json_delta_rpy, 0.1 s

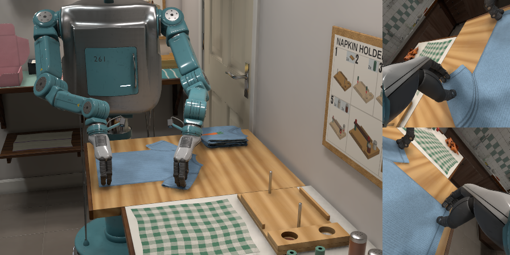R 607 -11 20, 0 0 -100, 99 12 0, 28, tips 15 25 124, 21 68 126, 4 69 125. L 645 226 19, 0 0 -100, -94 35 0, 32, tips 15 -23 124, 21 -70 125, 4 -71 125. Base. Camera 2045 106 684, -94 10 -33, 11 99 -1

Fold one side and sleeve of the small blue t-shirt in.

{"right": {"position": {"x": 0.2, "y": -0.2, "z": -0.3}}, "left": {"position": {"x": 0.0, "y": 0.0, "z": -1.3}}}
